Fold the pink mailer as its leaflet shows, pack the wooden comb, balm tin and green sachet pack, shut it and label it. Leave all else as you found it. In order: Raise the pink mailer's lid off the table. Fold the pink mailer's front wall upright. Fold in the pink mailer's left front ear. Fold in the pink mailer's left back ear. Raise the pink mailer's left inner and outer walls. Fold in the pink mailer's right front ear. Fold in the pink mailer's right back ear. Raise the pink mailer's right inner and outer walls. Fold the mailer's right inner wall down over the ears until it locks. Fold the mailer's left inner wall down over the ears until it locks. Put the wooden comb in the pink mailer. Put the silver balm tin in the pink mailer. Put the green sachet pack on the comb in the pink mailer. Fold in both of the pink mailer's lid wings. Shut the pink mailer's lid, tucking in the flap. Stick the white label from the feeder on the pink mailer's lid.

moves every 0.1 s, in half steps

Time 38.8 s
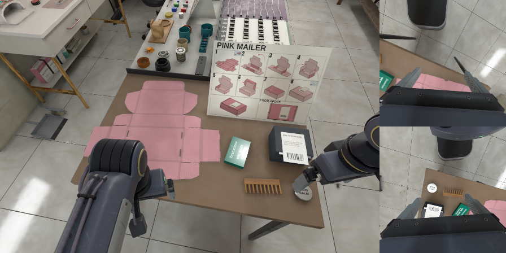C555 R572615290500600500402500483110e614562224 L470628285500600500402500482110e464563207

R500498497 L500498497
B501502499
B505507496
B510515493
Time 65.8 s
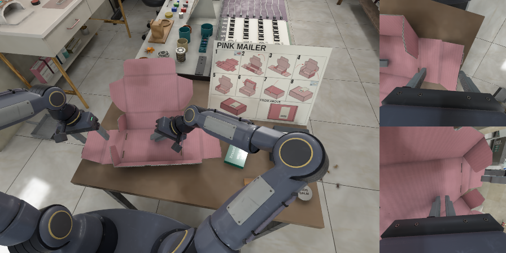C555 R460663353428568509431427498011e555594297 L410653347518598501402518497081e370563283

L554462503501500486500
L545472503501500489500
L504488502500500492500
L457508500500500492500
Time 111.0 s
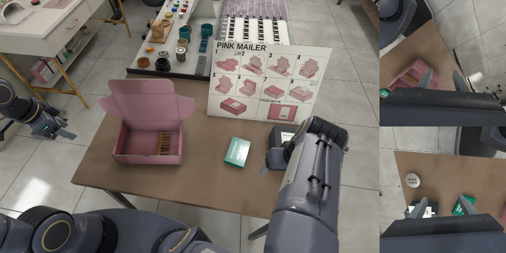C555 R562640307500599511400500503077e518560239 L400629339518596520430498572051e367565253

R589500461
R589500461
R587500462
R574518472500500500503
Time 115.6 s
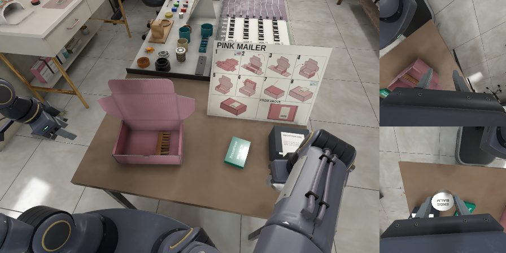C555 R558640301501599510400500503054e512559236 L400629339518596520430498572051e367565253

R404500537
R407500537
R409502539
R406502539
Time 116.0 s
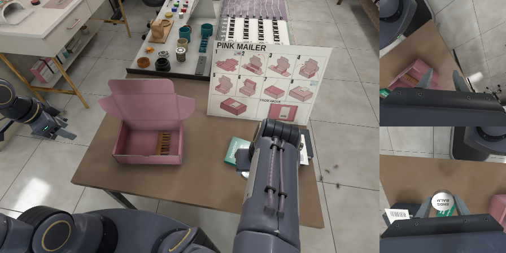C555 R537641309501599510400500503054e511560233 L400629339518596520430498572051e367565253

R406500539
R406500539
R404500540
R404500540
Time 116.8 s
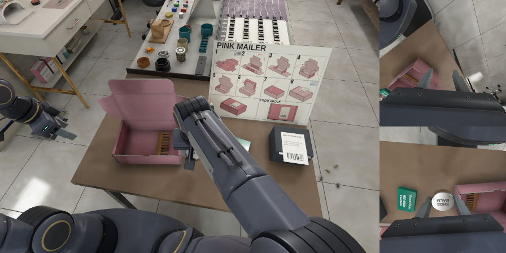C555 R497641326501599510400500503054e528561249 L400629339518596520430498572051e367565253

R406500539e554528618
R407500537
R406500539
R407500537
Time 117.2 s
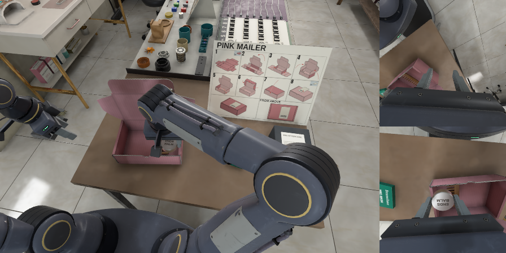C555 R476642334500599510400500503054e535568275 L400629339518596520430498572051e367565253

R407500537
R409500536
R407500537
R407500537e436528581
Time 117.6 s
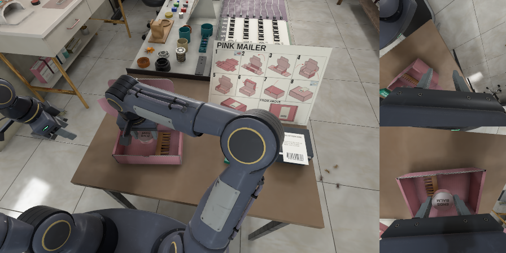C555 R456642343500599510400500503054e525572296 L400629339518596520430498572051e367565253

R415500533e437526570
R444500521
hold
hold
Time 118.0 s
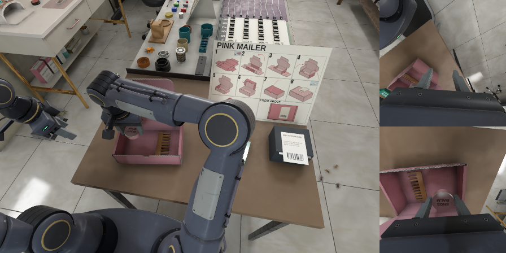C555 R446642346500599511400500503054e516576306 L400629339518596520430498572051e367565253

hold
hold
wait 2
R503498497
hold
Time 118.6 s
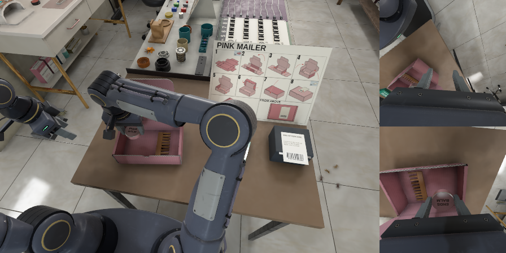C555 R447642346500599511400500503054e516576305 L400629339518596520430498572051e367565253

hold
hold
R501536499
R501576499
R503590497
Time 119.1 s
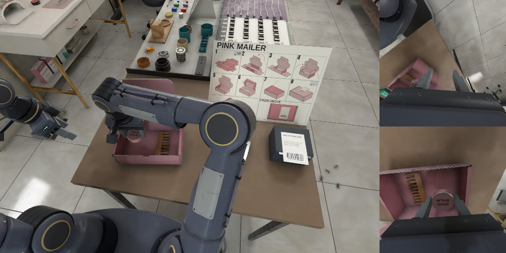C555 R447650347500599511400500503054e516577307 L400629339518596520430498572051e367565253

R502580496e497524527
R500560497
R500534497500500500515
R501514499
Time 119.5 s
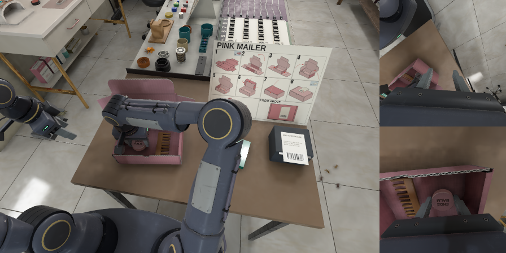C555 R447664346500599510400500503054e516581311 L400629339518596520430498572051e367565253

R501504499
hold
hold
hold
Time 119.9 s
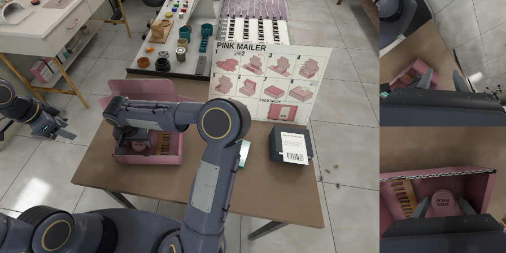C555 R447664346500599510400500503069e515581312 L400629339518596520430498572051e367565253

R501490499
R501456499
R501418499
R504402496e509476471
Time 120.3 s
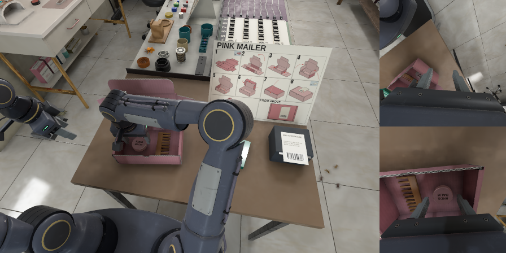C555 R447655347500599510400500503069e516579308 L400629339518596520430498572051e367565253

R514404495500502500503e513478470
R547432493500506500500e533478459
R580466488500510500506e553480445
R599488484500512500500e562480437
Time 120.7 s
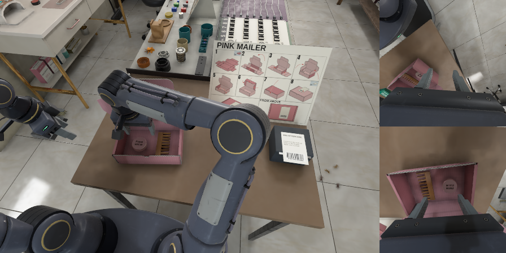C555 R456641345501599511400500507075e523574299 L400629339518596520430498572051e367565253

R601496485500512500503e558482432
R601498485500512500500
R600498483500512500503
R601496485499512499500
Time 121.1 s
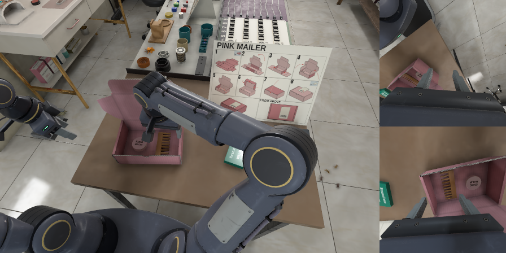C555 R478640342501599511401499516081e534570283 L400629339518596520430498572051e367565253

R600498486499512499503
R601498485500512500500
R600498483500512500503
R601496485501512499500
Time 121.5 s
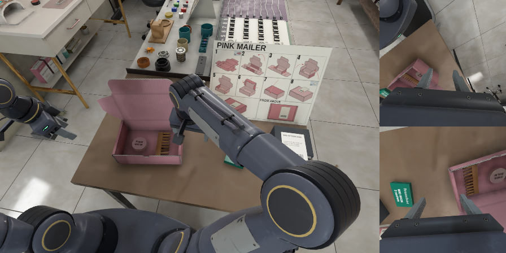C555 R500640339502599510403499525087e536566267 L400629339518596520430498572051e367565253

R601498485500512497503
R601498485499512499500
R600498486500512500503
R600498486500512500500
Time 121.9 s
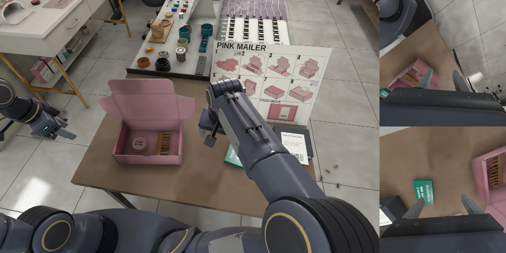C555 R522640337503599510406500533093e533563256 L400629339518596520430498572051e367565253

R596504487500512500500
R570534494500508500500
R547562498500506497500
R521554500
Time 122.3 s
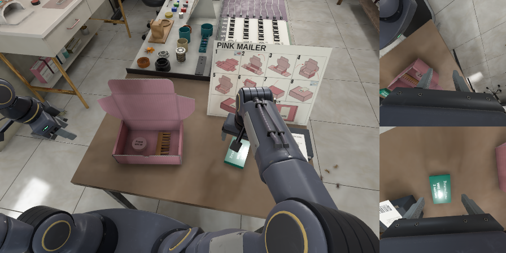C555 R538647335504599510408500539093e534564255 L400629339518596520430498572051e367565253

R506526500
R500508500500500500500
hold
R499498499
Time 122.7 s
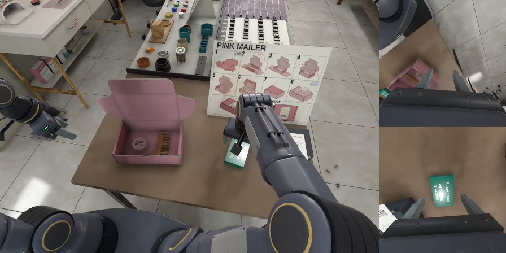C555 R539650336504599509408500540093e535564257 L400629339518596520430498572051e367565253

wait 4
R497498500
hold
R499500499
hold
hold
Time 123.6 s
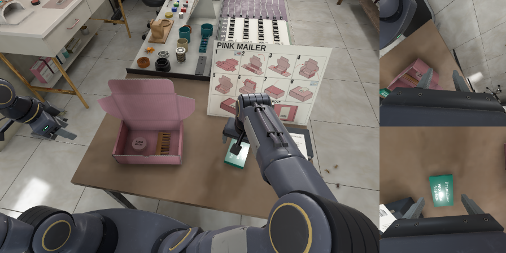C555 R538650336504599509408500540093e535564257 L400629339518596520430498572051e367565253

R501524501e518508508
R501548504500498500497
R504554504
R501542504
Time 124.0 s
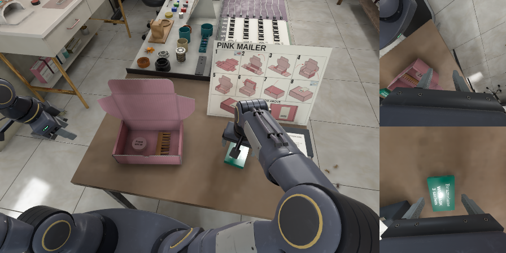C555 R539658337504600509408500539093e540567260 L400629339518596520430498572051e367565253

R501536501
R501532501500500500495
R500518500
R500504500
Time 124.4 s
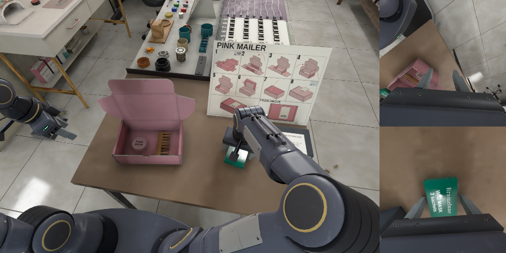C555 R539665337504600509408500539086e543569264 L400629339518596520430498572051e367565253

hold
R499498499501500499482
hold
hold
